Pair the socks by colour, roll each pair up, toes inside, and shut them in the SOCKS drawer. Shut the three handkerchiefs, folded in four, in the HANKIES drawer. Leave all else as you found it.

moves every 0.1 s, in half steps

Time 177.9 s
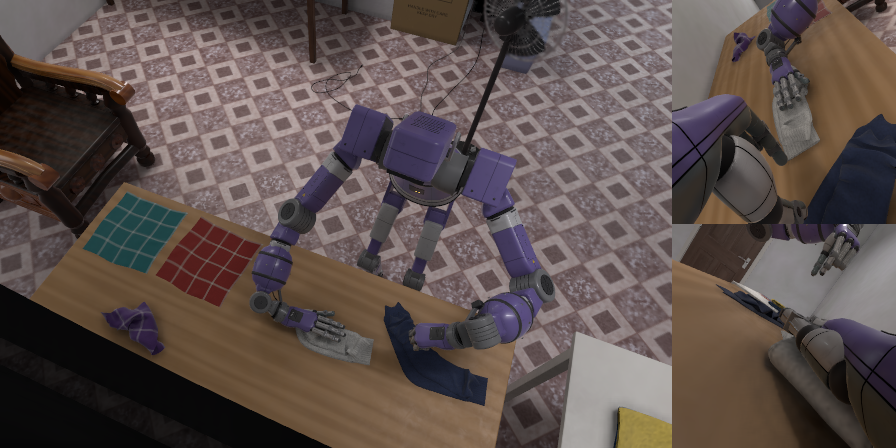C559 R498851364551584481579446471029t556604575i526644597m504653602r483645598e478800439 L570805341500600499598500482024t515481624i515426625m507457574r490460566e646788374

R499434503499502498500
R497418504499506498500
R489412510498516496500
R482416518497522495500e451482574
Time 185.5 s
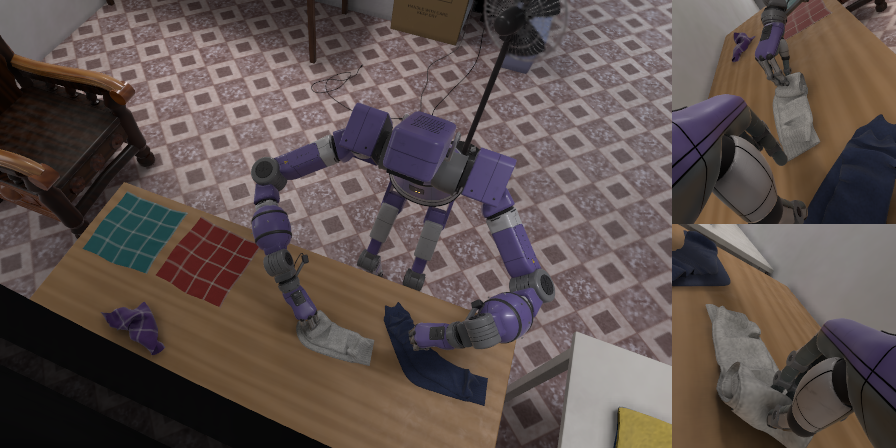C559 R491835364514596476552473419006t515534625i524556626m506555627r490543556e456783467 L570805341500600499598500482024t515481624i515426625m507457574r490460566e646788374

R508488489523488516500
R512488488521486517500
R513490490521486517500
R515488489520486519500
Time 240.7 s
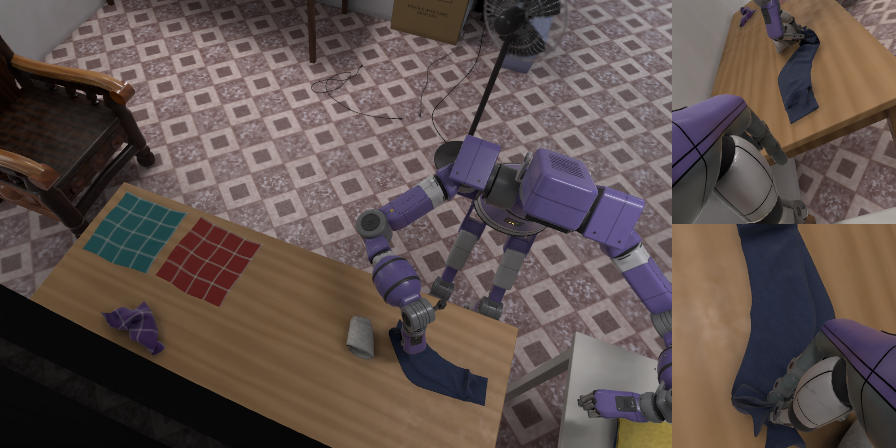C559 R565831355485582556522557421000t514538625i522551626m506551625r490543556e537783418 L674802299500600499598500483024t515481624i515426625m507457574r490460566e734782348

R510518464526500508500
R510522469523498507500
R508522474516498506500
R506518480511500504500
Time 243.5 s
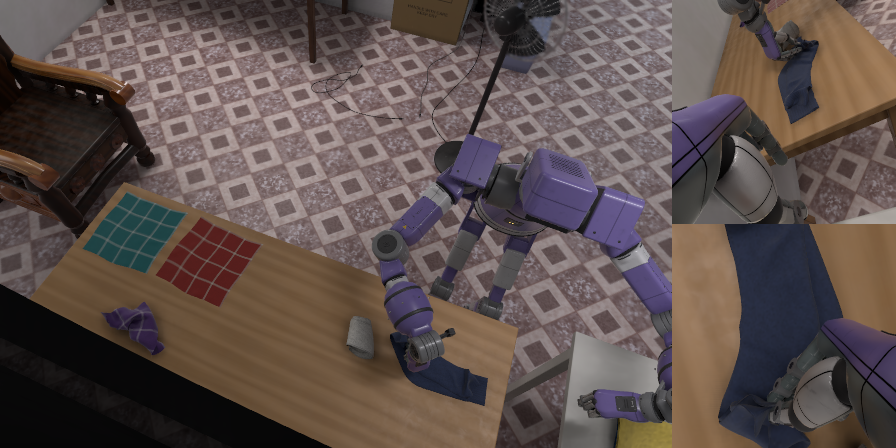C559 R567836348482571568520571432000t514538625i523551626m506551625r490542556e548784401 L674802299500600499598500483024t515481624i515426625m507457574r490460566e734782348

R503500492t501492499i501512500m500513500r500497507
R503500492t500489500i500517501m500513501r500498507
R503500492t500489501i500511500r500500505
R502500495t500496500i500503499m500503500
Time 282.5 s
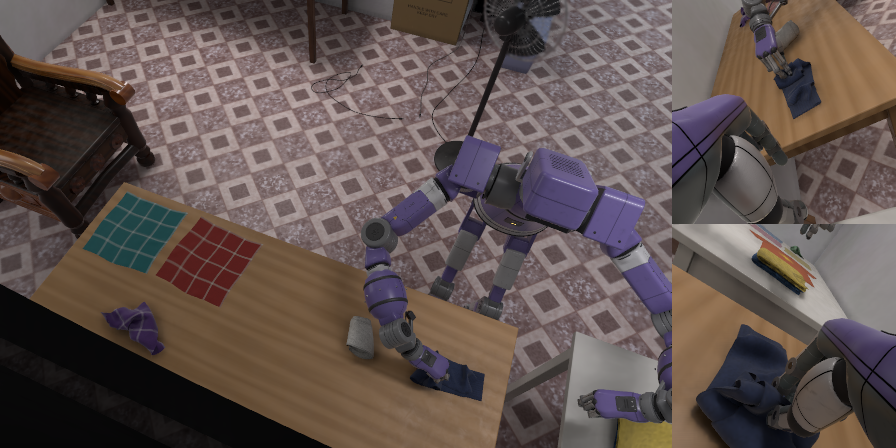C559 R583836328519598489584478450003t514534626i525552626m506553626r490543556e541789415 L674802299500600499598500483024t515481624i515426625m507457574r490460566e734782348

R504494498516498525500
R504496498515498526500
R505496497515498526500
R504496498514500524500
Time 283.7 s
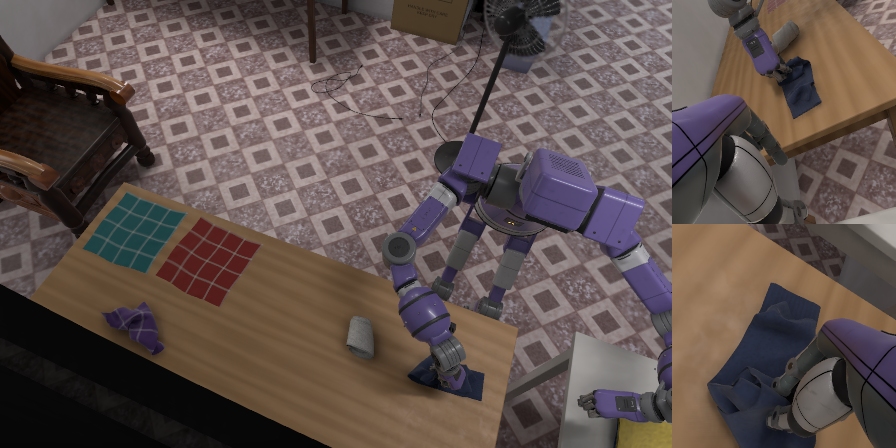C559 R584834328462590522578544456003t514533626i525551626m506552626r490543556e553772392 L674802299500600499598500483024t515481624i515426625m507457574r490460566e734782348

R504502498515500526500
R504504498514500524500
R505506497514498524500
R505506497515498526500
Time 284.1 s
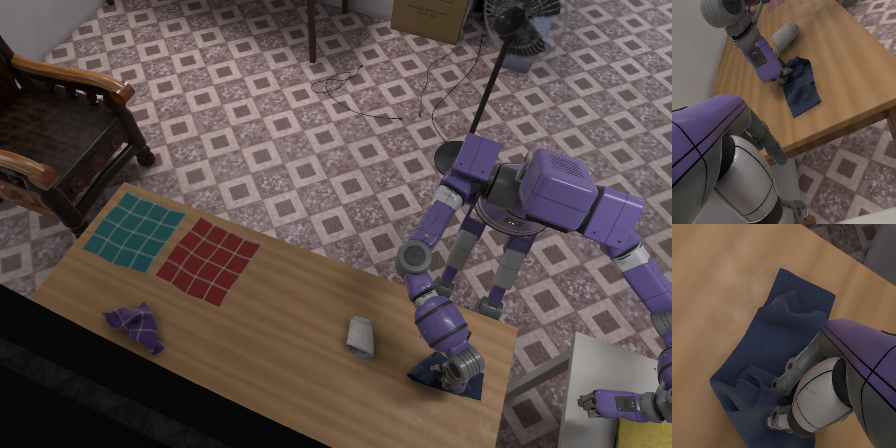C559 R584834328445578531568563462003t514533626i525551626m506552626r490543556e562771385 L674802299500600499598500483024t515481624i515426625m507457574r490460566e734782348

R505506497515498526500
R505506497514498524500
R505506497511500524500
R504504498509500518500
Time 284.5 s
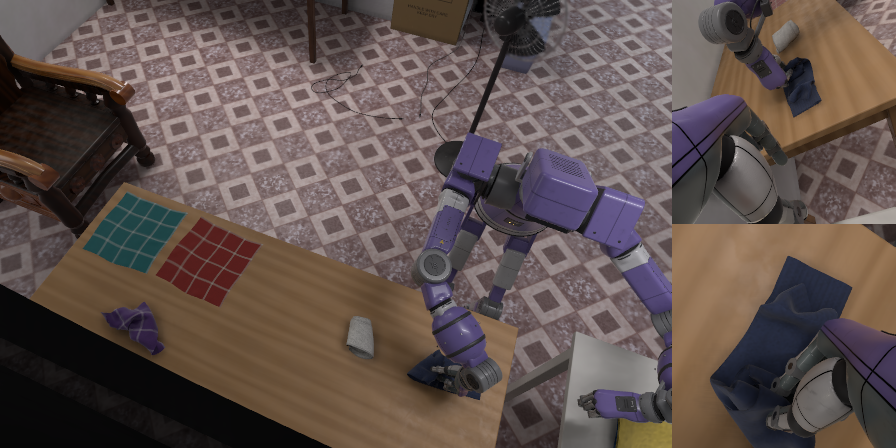C559 R584835327432563537555578470003t514533626i525551626m506552626r490543556e573770379 L674802299500600499598500483024t515481624i515426625m507457574r490460566e734782348

R502504499506498513500
R502504499503498507500
hold
R500500500
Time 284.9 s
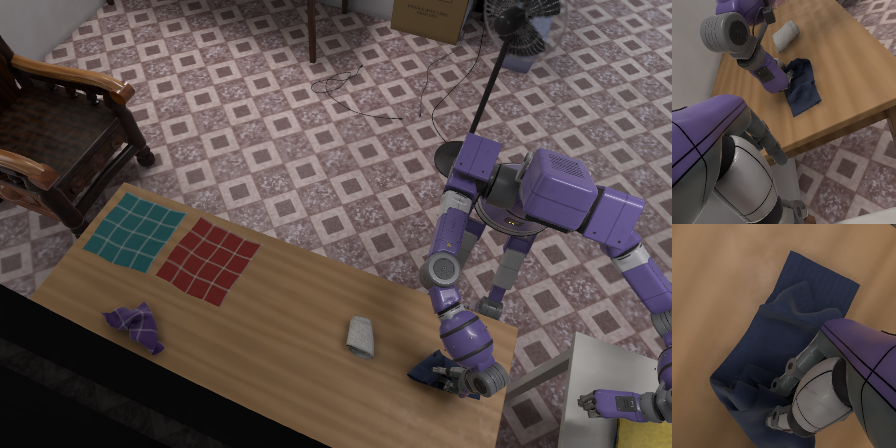C559 R585835327428557539550582473003t514533626i525551626m506552625r490543556e578771378 L674802299500600499598500483024t515481624i515426625m507457574r490460566e734782348

hold
hold
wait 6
R502498499
R504498498501498502500
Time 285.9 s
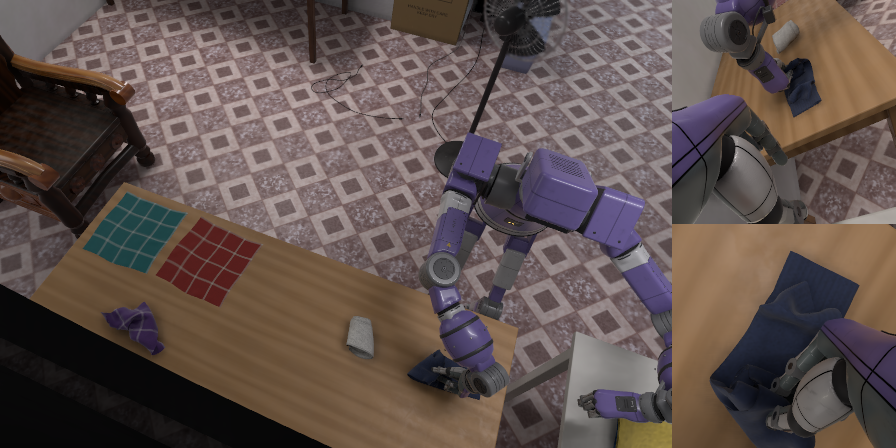C559 R585835327428557539550582473003t514533626i525551626m506552625r490543556e578771378 L674802299500600499598500483024t515481624i515426625m507457574r490460566e734782348

R508498498501496502500
R512498497500494500500
R514496496500494500500
R515498495500494500500
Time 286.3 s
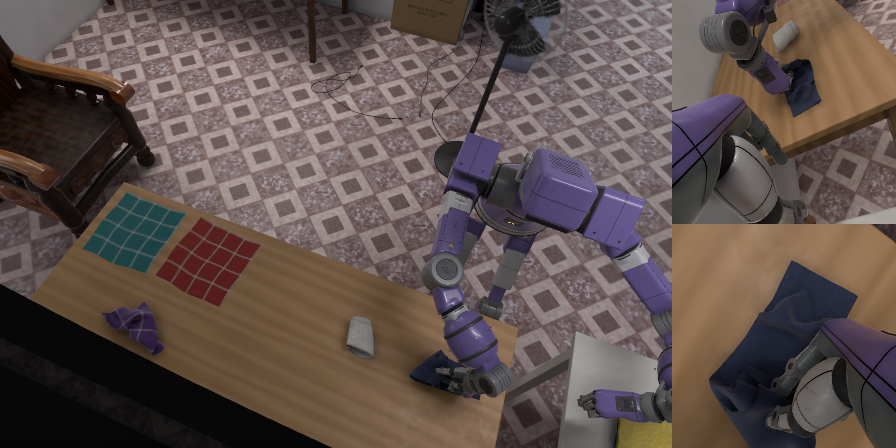C559 R587835326426557536551582475003t514533626i525551626m506552625r490543556e579771377 L674802299500600499598500483024t515481624i515426625m507457574r490460566e734782348

R515502495500494500500
R515504495500494500500
R514504496500494500500
R510502498
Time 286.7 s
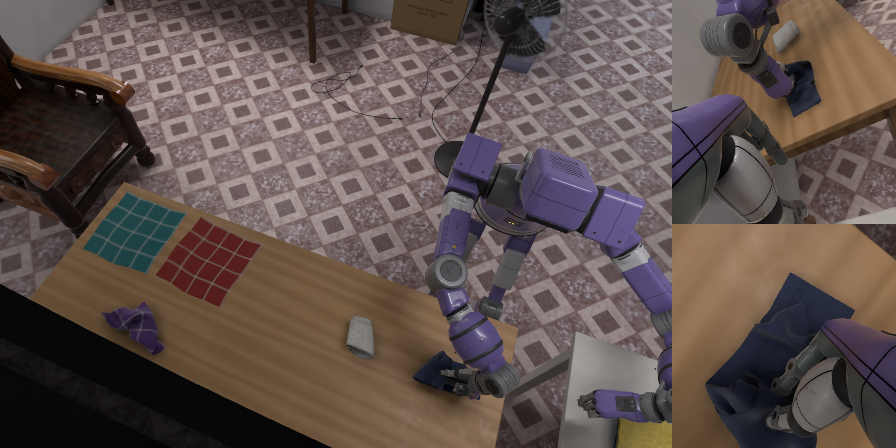C559 R590835325424557532552582477003t514533626i525551626m506552625r490543556e582771376 L674802299500600499598500483024t515481624i515426625m507457574r490460566e734782348

hold
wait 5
R502498499t502516495i498494498m500495498r500500501
R504496498t501506497i499503500m501504499r500499504
R505496497t501496499i500513501m501513500r500497507
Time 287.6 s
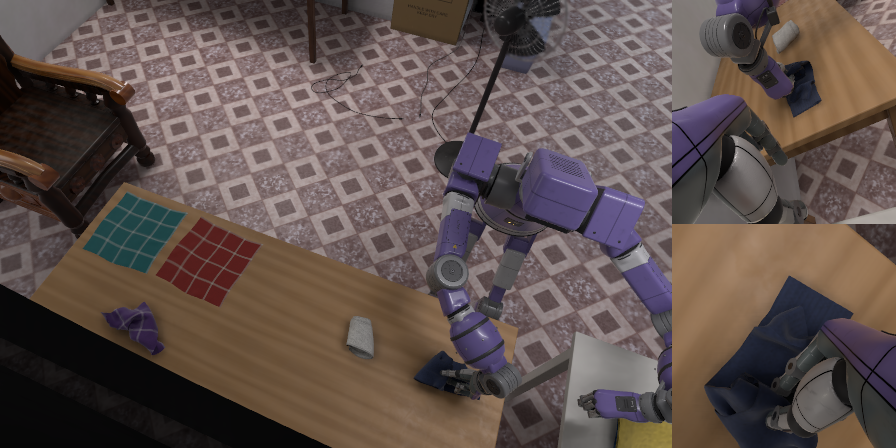C559 R591835325425557532552582477004t514533625i525551626m506553626r490543557e583771376 L674802299500600499598500483024t515481624i515426625m507457574r490460566e734782348

R505496497t501493499i499512499m500515500r500499506
R504494498t501491500i499516498m500513500r500499506
R504494498t500495500i499509499m500505500
hold
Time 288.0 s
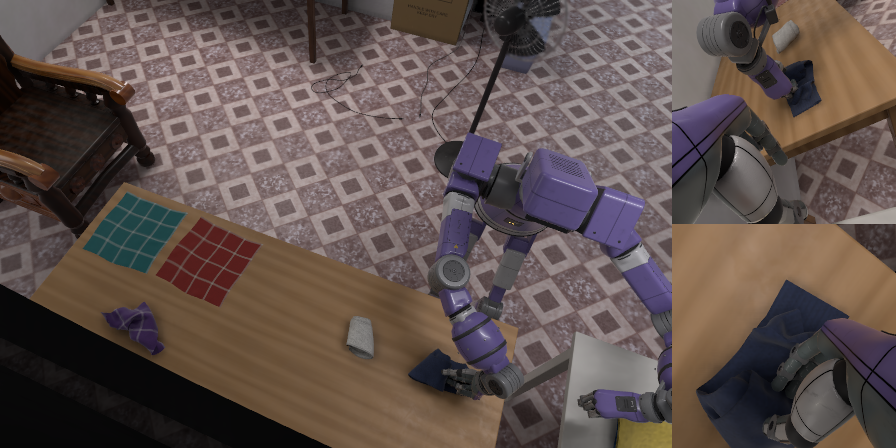C559 R592834325424557532552582477028t515526625i523568625m506569625r490540565e584771376 L674802299500600499598500483024t515481624i515426625m507457574r490460566e734782348

Rr500500501
Ri500499500
hold
hold
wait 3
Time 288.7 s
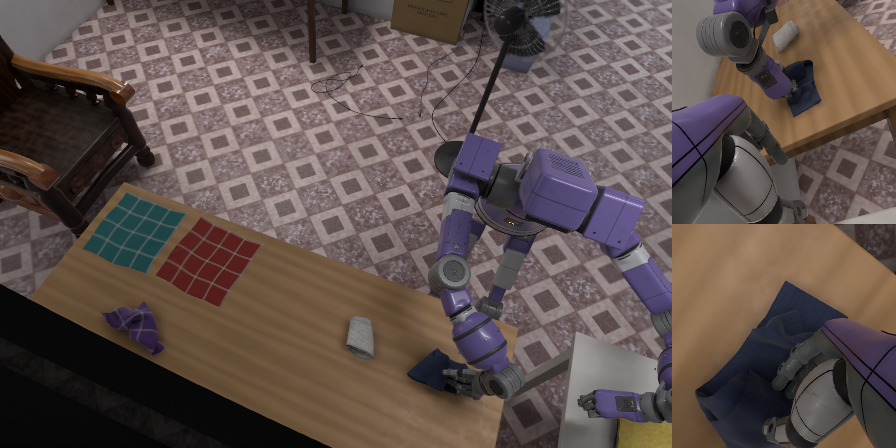C559 R592834325424557532552582477028t515525625i523568625m507568625r490540566e584771376 L674802299500600499598500483024t515481624i515426625m507457574r490460566e734782348

R513492494t500499500i500502500m500501500
R524482489501500497500t500493500i500507500m500507500
R522474490498500490500t500488500i500513500m500512500
R511470495493502486500t500487500i500513500m500513500
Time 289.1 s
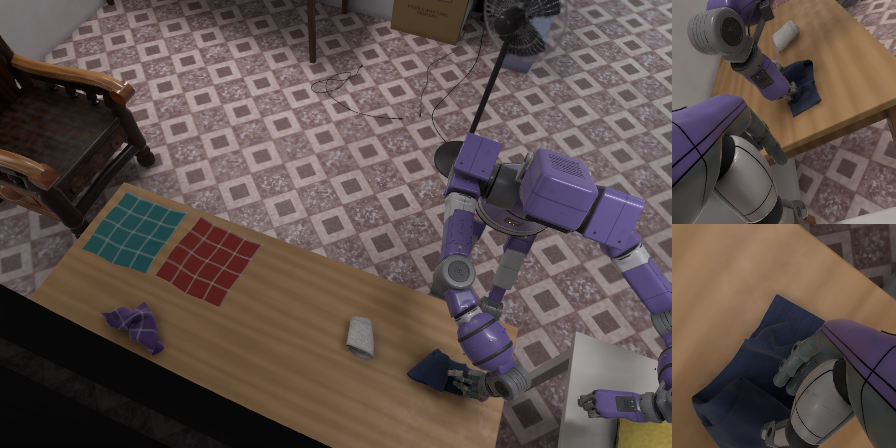C559 R596830323427560532555580477041t515519625i523575625m507575625r490540566e586769375 L674802299500600499598500483024t515481624i515426625m507457574r490460566e734782348

R503470496491504480500
R503470496488504475500
R500472500487504473500
R496476502487504473500
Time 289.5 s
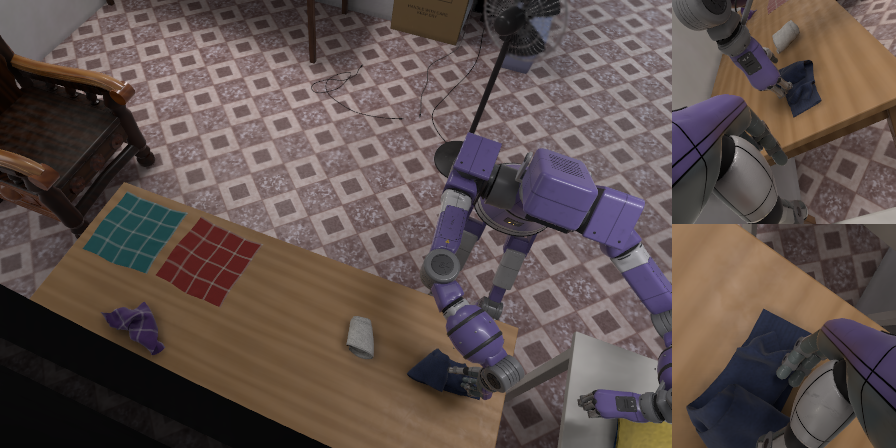C559 R597824322439574528567567469057t515511625i523583625m507583625r490540566e575767378 L674802299500600499598500483024t515481624i515426625m507457574r490460566e734782348

R495480503488504475500
R491482504488504475500
R487484506488504475500
R486484507487504473500
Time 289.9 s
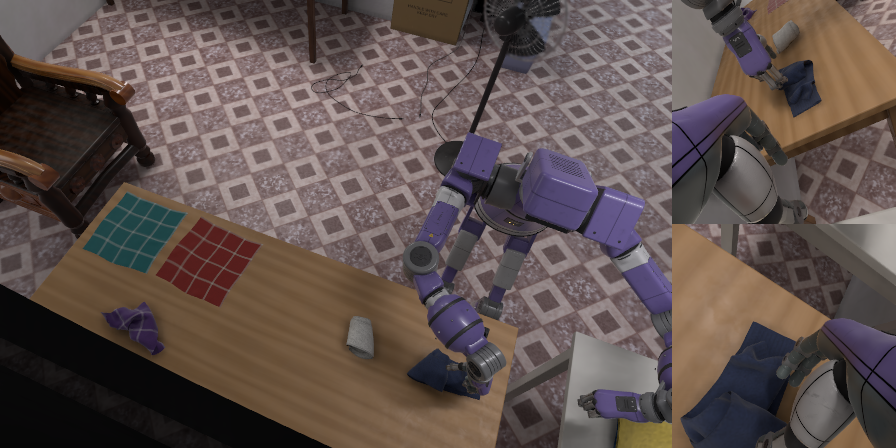C559 R596821323455587522577550461058t515510625i523583625m507583625r490540566e563768384 L674802299500600499598500483024t515481624i515426625m507457574r490460566e734782348

R484486508487506473500
R481488507488506475500
R480490509488504475500
R480494509486504476500
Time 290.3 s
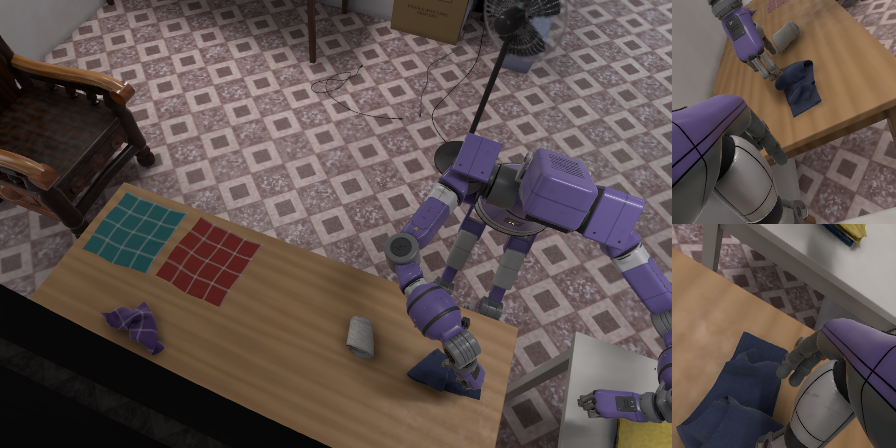C559 R593818324474596514584529454058t515510625i523583625m507583625r490540566e553771392 L674802299500600499598500483024t515481624i515426625m507457574r490460566e734782348

R480496509486506476500
R482498509486506476500
R482500509484506476500
R481502511484506476500
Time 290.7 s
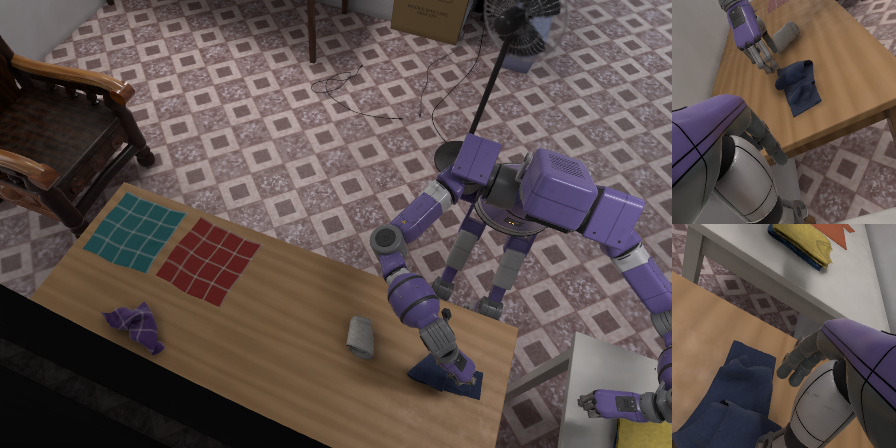C559 R589818326493600503585508448058t515510625i523583625m507583625r490540566e545777402 L674802299500600499598500483024t515481624i515426625m507457574r490460566e734782348

R481504511484506476500
R481504511484506476500
R481504511484506476500e477524550
R480506514484506476500e480522551
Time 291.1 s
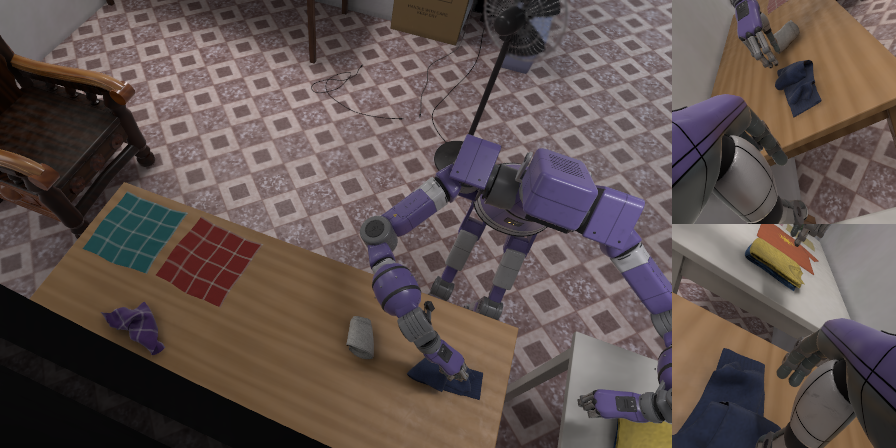C559 R586818328510599491582486445058t515510625i523583625m507583625r490540566e540783413 L674802299500600499598500483024t515481624i515426625m507457574r490460566e734782348

R480508514484506475500
R479508512484506476500
R477510513484506476500
R478512515483506477500
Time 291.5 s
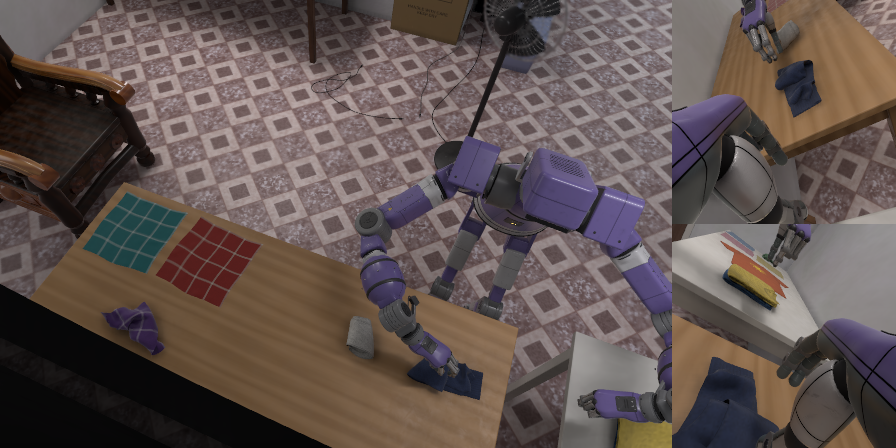C559 R582819330527594478575465444058t515510625i523583625m507583625r490540566e537789424 L674802299500600499598500483024t515481624i515426625m507457574r490460566e734782348

R480514514483506479500
R481514511487506482500
R486512509491506485500
R490508507493504490500
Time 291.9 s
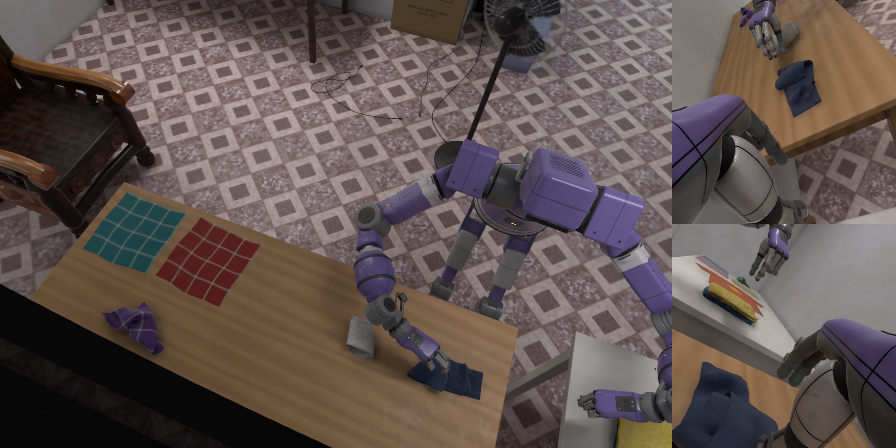C559 R578822332539586467566449445058t515510625i523583625m507583625r490540566e538795432 L674802299500600499598500483024t515481624i515426625m507457574r490460566e734782348

hold
R498502501499500498500
hold
hold
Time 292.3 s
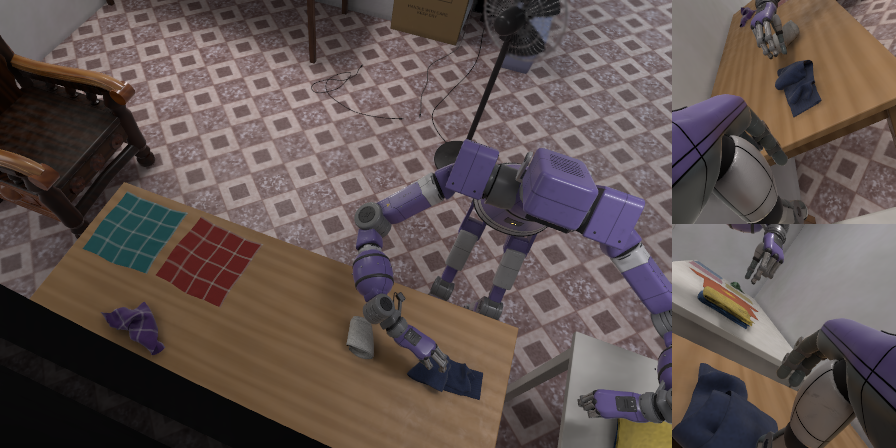C559 R578822333541585465565447446058t515510625i523583625m507583625r490540566e538797433 L674802299500600499598500483024t515481624i515426625m507457574r490460566e734782348

L486504507500494500500t500501500i500499500
L471508514500488500500
L455512521500484500500
L444516526500478500500
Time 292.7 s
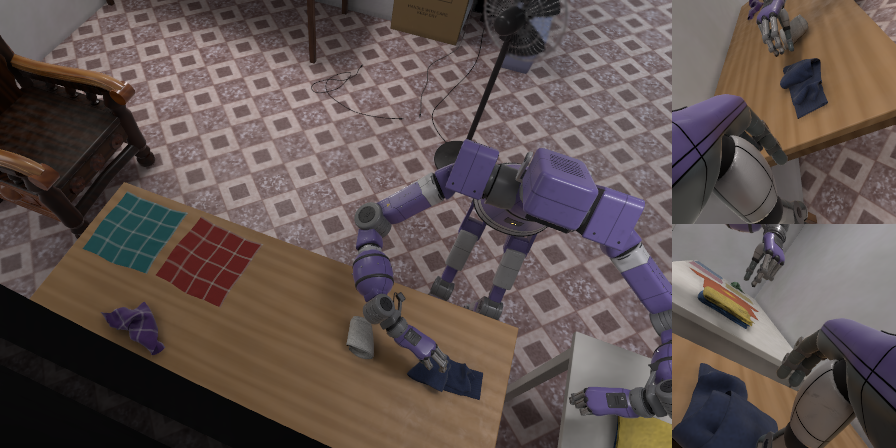C559 R578822333540585465565447446058t515510625i523583625m507583625r490540566e538796433 L668804302500600499600500490025t515481624i515425625m507457574r490460566e734784349

L435520531500474500500
L429522533501470502500
L431522532501470502500
L434522529500470500500
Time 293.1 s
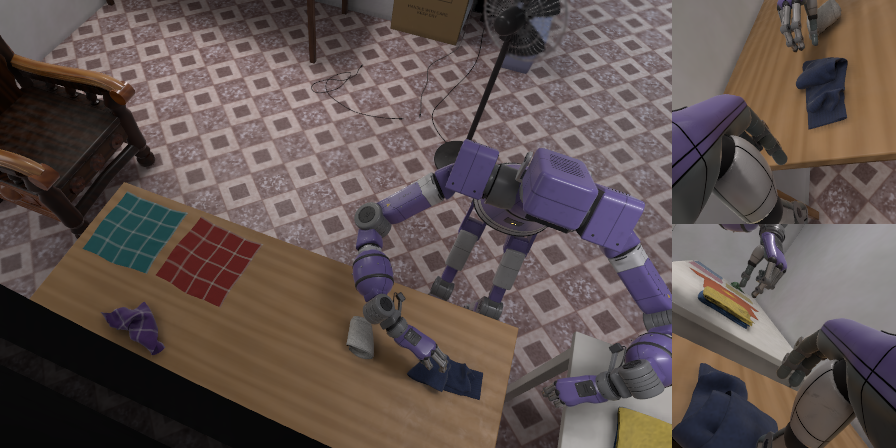C559 R578822333540585466565447446058t515510625i523583625m507583625r490540566e538796433 L653808309500600500599500512025t515481624i515425625m507457574r490460566e732788350

L436522528500470500500
L439524529501470502500
L440524528499470503500
L443524525498470501500
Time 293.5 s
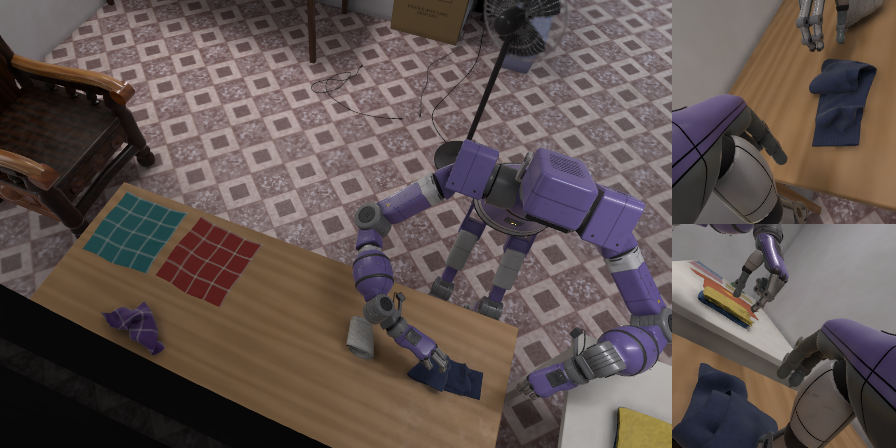C559 R578822333540585466565447446058t515510625i523583625m507583625r490540566e538796433 L640814315500600500594500535025t515481624i515425625m507457574r490460566e726794349

L447524523500470500500
L449524524500470500500
L451526523500470500500
L454524520500470500500
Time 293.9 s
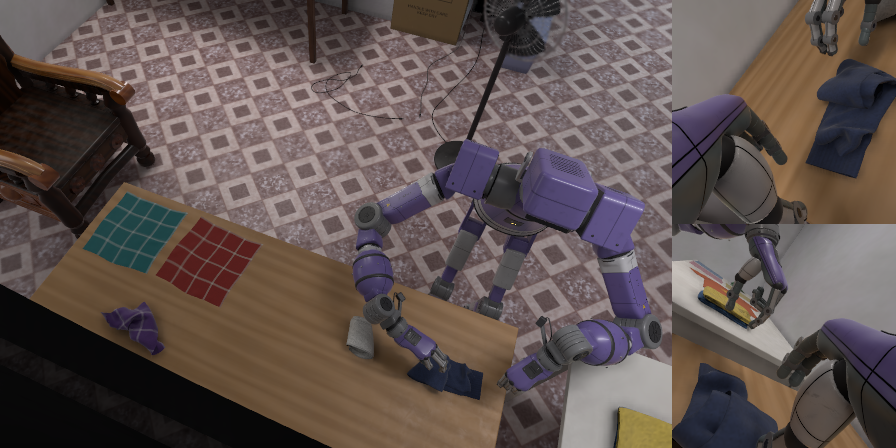C559 R578822333540585466565447446058t515510625i523583625m507583625r490540566e538796433 L628819320500600500583500555025t515481624i515425625m507457574r490460566e716800348

L454522520500470500500
L454522520500470500500
L458522520500470500500
L462524518500470500500
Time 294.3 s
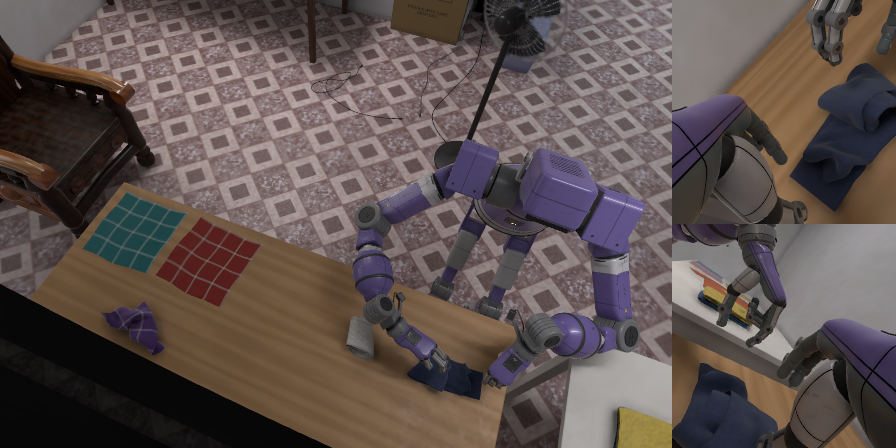C559 R578822333540585466565447446058t515510625i523583625m507583625r490540566e538796433 L618824324500600501568500573025t515481624i515425625m507457574r490460566e704806349

L467528514498470501500
L474534510498472501500
L482544509500480500500
L489550505499488498500
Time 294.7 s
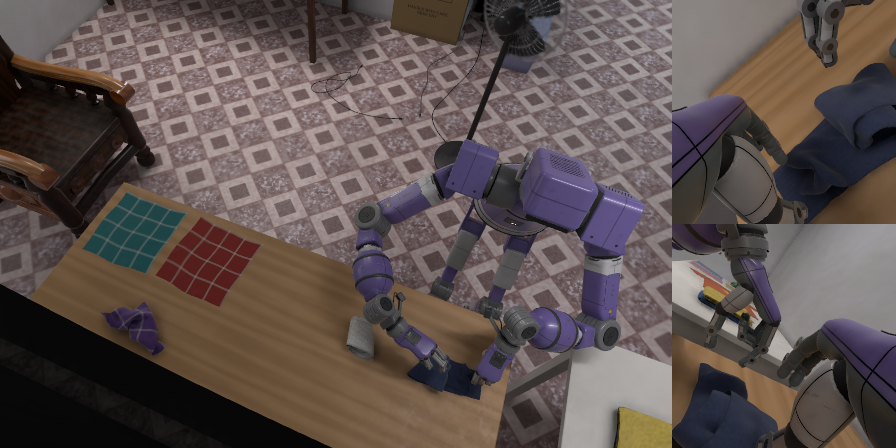C559 R578822333540585466565447446058t515510625i523583625m507583625r490540566e538796433 L612832327500600500552500585025t515481624i515425625m507457574r490460566e696811352

L494548501e502512510
L496540500
L499524498
hold
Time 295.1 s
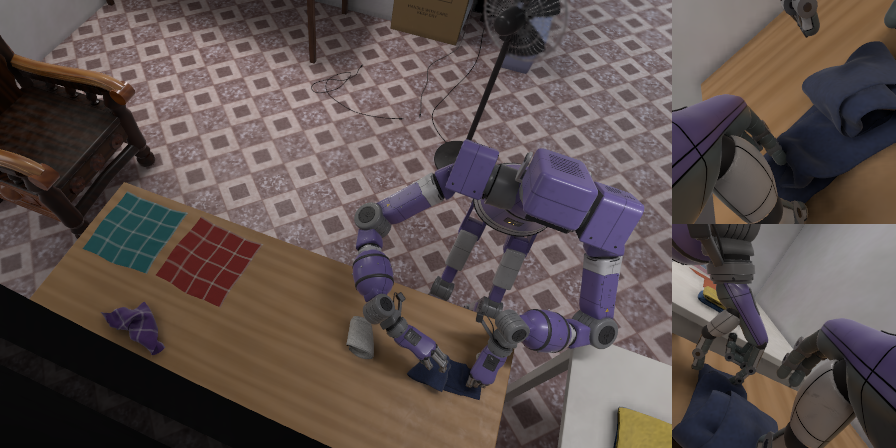C559 R578822333540585466565447446058t515510625i523583625m507583625r490540566e538797433 L611840327500600500550500586025t515481624i515425625m507457574r490460566e696814354

hold
hold
Lt500495500i500505500
hold
Lt500495500i500505500
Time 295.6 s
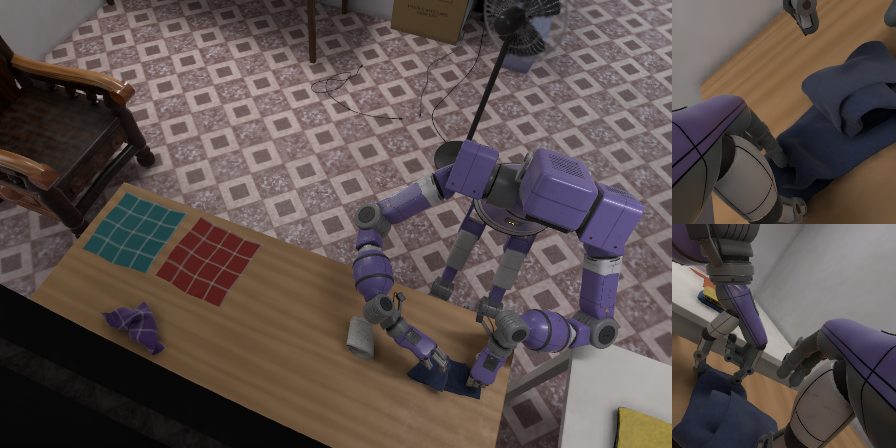C559 R578822333540585465565447446058t515510625i523583625m507583625r490540566e538797433 L611840327500600500550500586019t515477624i515429625m507457574r490460566e696814354

Lt500496500i500505500
Lt500496500i500505500
Lt500496500i500506500
Lt500496500i500506500
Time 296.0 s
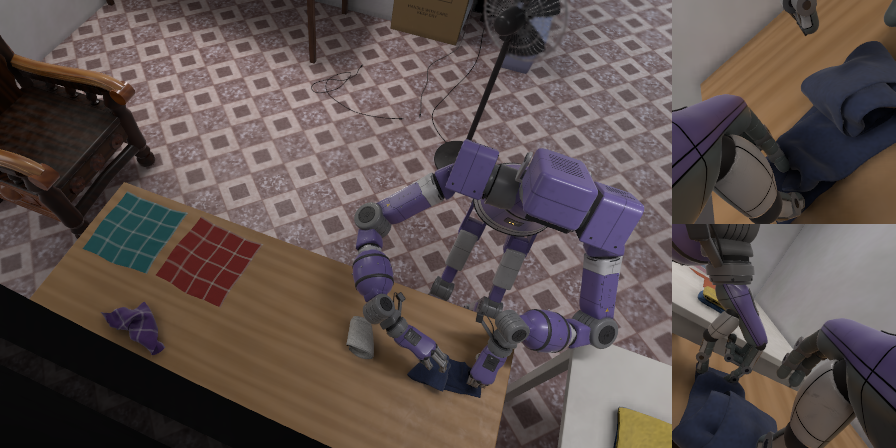C559 R578822333540585465565447446058t515510625i523583625m507583625r490540566e538797433 L611840327500600500550500586012t515473624i515435626m507457574r490460566e696814354

Lt500496500i500506500
Lt500496500i501506500
Lt500496500i501506500
Lt500496500i501506500
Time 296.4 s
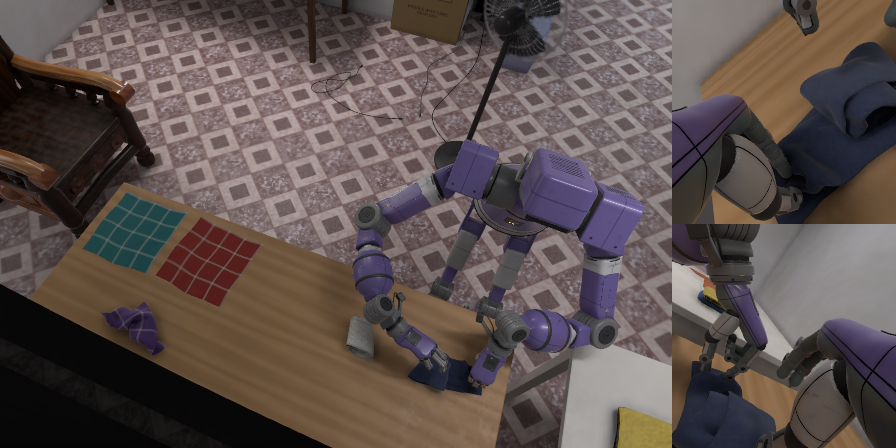C559 R578822333540585465565447446058t515510625i523583625m507583625r490540566e538797433 L611840327500600500550500586003t515468624i516442626m507457574r490460566e696814354

Lt500496500i501506500
Lt500496500i501507499
Lt500496500i501507499
Lt500495500i501506499
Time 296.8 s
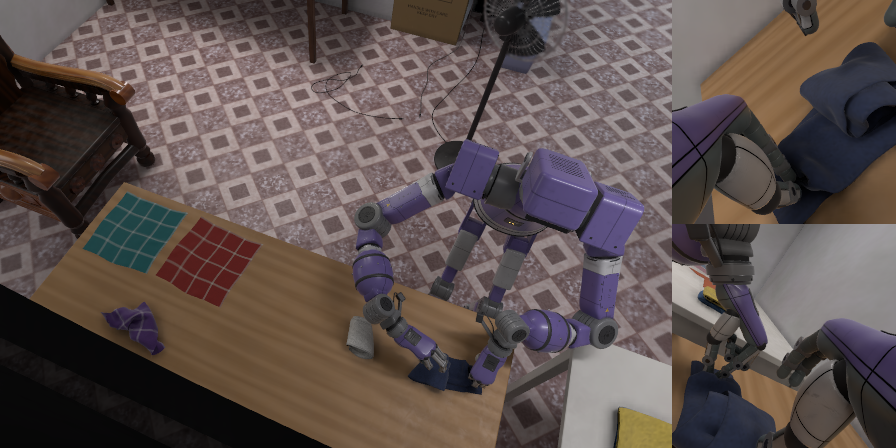C559 R578822333540585465565447446058t515510625i523583625m507583625r490540566e538797433 L611840327500600500550500586000t515464625i517448626m507457574r490460566e696814354

Lt500495500
Lt499493500
Lt499492499
Lt500493497i500506498
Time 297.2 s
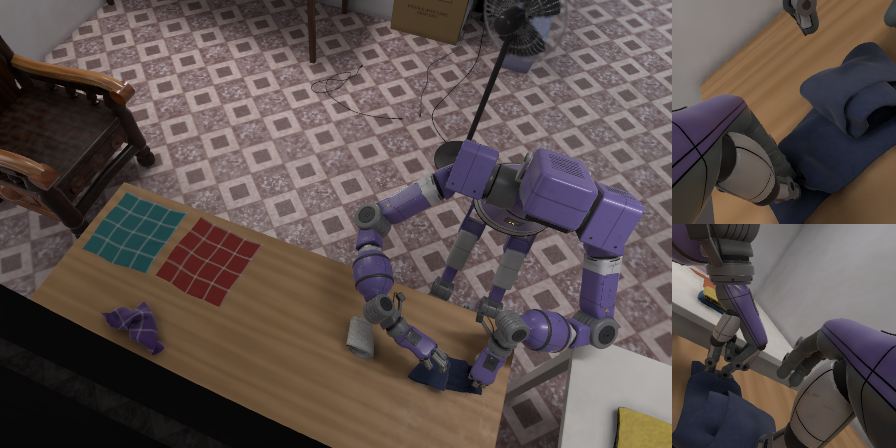C559 R578822333540585465565447446058t515510625i523583625m507583625r490540566e538797433 L611840327500600500550500586000t515462626i517447626m507457574r490460566e696814354

Lt501487495i501512496m500500498r500500498
Lt502482493i503517493m500500497r500500497
Li503517493m500500497r500500497
Lm500500497r500500497
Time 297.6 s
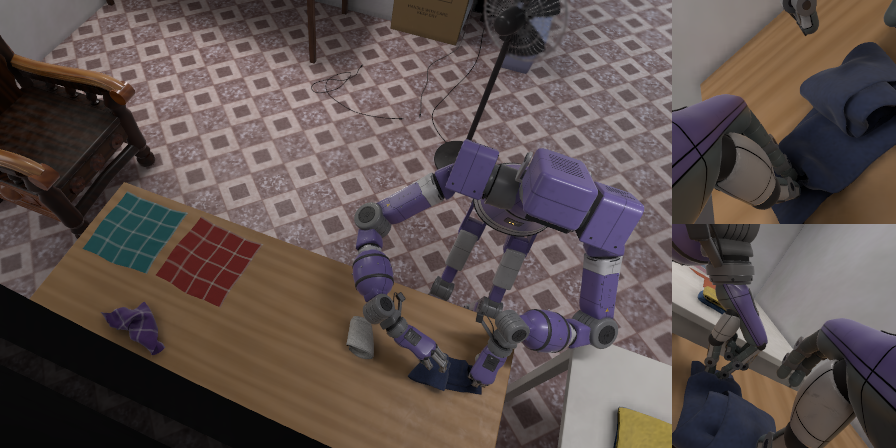C559 R578822333540585465565447446058t515510625i523583625m507583625r490540566e538797433 L611840327500600500550500586000t516461625i519448626m507457571r490460563e696814354

Lm500500497r500500497
Lm500500497r500500497
Lm500500497r500499497
Lm500500497r500499497
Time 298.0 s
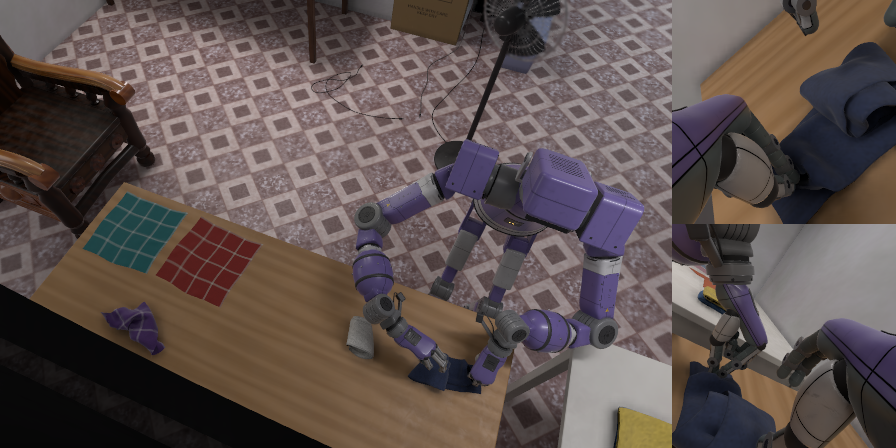C559 R578822333540585465565447446058t515510625i523583625m507583625r490540566e538797433 L611840327500600500550500586000t512456623i520452625m507457567r490459559e696814354

Lm500500497
Lm500500497r500499498
Lm500499498
L504500500m500499498r500499499
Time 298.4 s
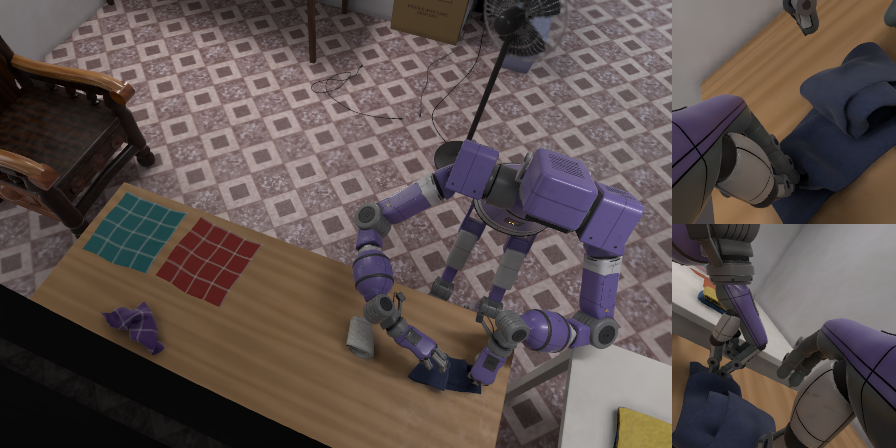C559 R578822333540585465565447446058t515510625i523583625m507583625r490540566e538797433 L611840327500600500550500586000t512456623i520452625m507456564r490458556e696814354

L508498498m500499499r500499499
L514496496m500499499
L518494491
L522496490
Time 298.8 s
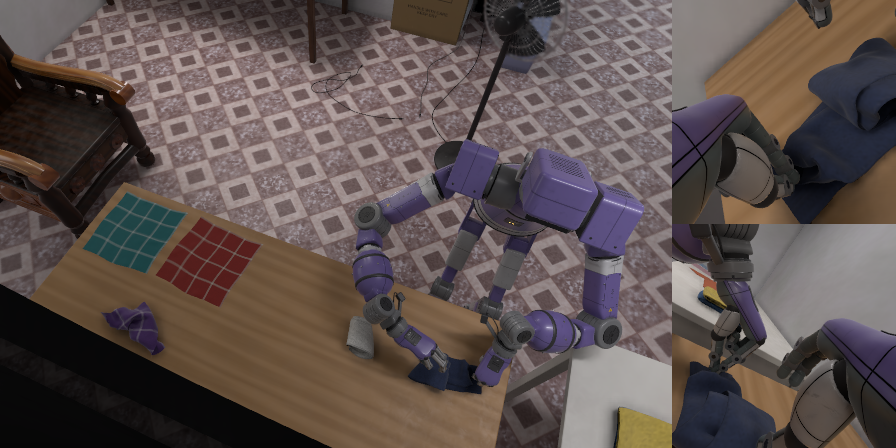C559 R578822333541585465565447446058t515510625i523583625m507583625r490540566e538797433 L615839326500600500550500586000t512456623i520452625m507455563r490457556e699813354

L522500490
L520504491
L514504493
L509504496
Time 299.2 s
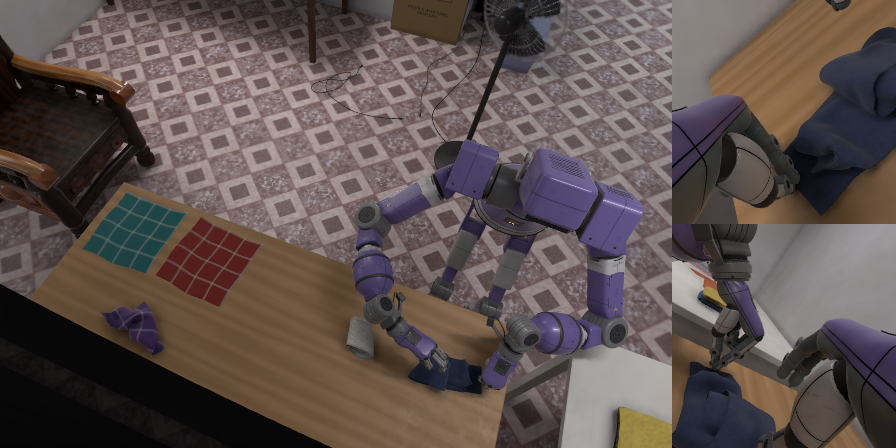C559 R578822333540585465565447446058t515510625i523583625m507583625r490540566e538797433 L619840324500600500550500586000t512456623i520452625m507455563r490457556e703813354

hold
L502500499
Lt504496499i498505498m500499498r500499499
Lt503499499i497502499m500500501r500500501
L498496501t503501500i499500500m500501502
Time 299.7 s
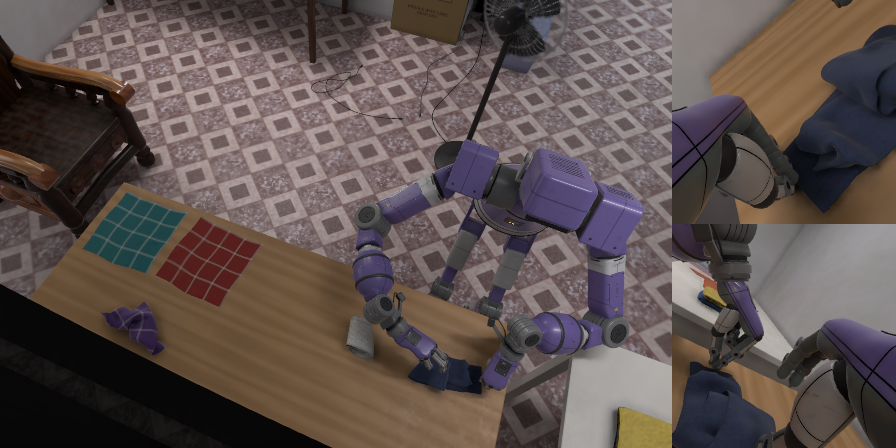C559 R578822333540585465565447446058t515510625i523583625m507583625r490540566e538797433 L619840324500600500550500586000t511458624i518450625m507454562r490457555e704813354

L498492501t503510501i499489502m500502506r500502505
L496486502t503520501i498475502m500502508r500502508
L495480503t502522500i497474500m500500506r500500507
L491480504i498485499m500500506r500501505
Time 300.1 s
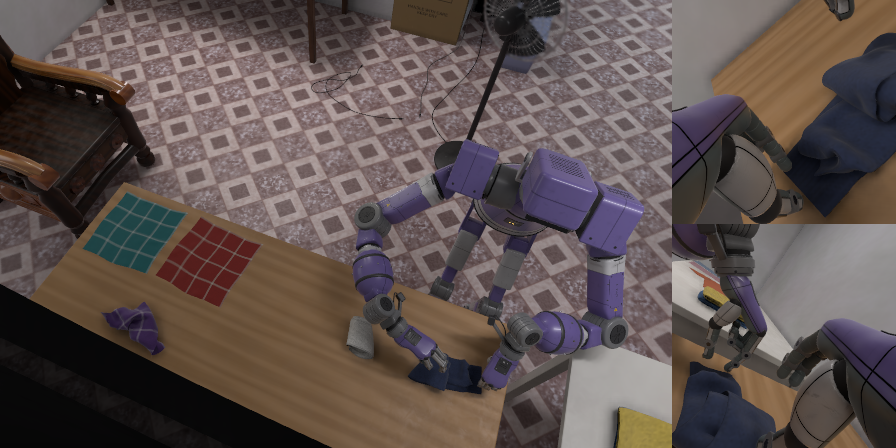C559 R578822333540585465565447446058t515510625i523583625m507583625r490540566e538797433 L618837324500600500550500586018t514476624i516429627m507457570r490459563e702812354

L487482506t500506500r500501503
L481486507i500500499
L474490510t501500500
L472494511
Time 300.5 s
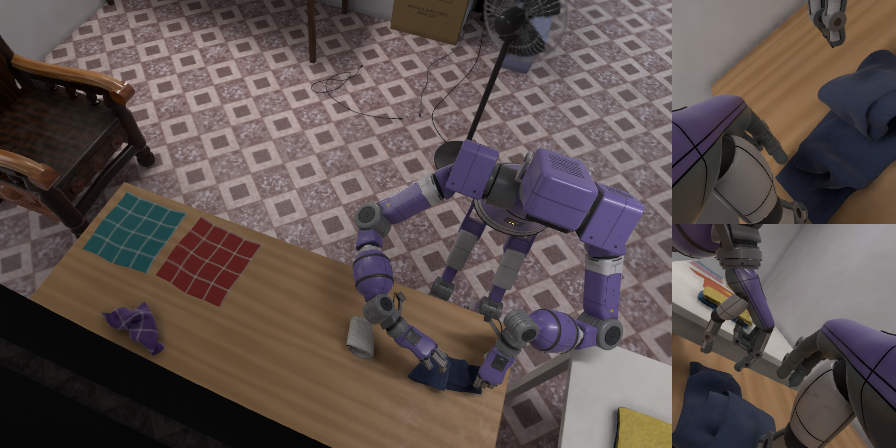C559 R578822333540585466565447446058t515510625i523583625m507583625r490540566e538797433 L614834326500600500550500586026t515482624i515425625m507457574r490460566e697812353

L472498511
L477508508
L483518506
L491524504
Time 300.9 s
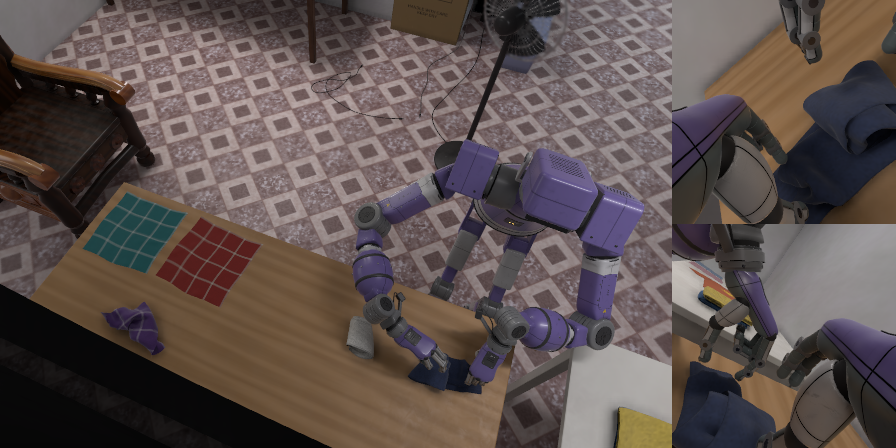C559 R578822333540585465565447446058t515510625i523583625m507583625r490540566e538797433 L609835328500600500550500586026t515482624i515425625m507457574r490460566e693813353

L496524502
L500522500e508502503
L500518500
L500510500
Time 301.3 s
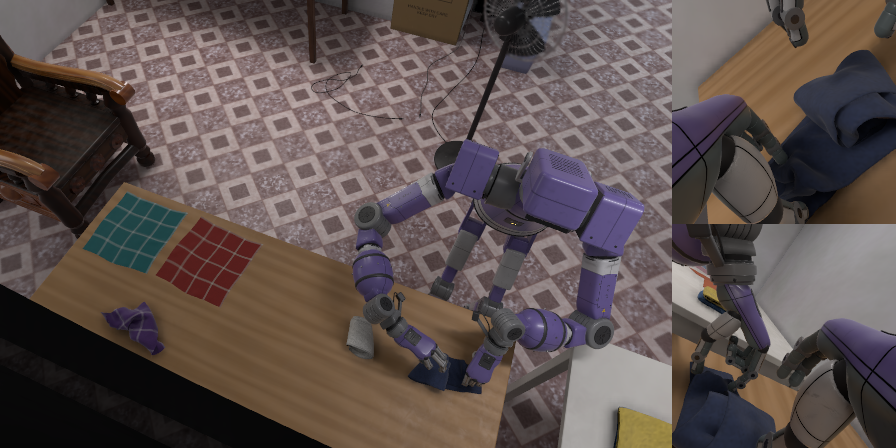C559 R578822333540585465565447446058t515510625i523583625m507583625r490540566e538796433 L609840328500600500550500586026t515482624i515425625m507457574r490460566e693814354

L500504500
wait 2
Lt500496500i500504500
hold
Lt500496500i500504500
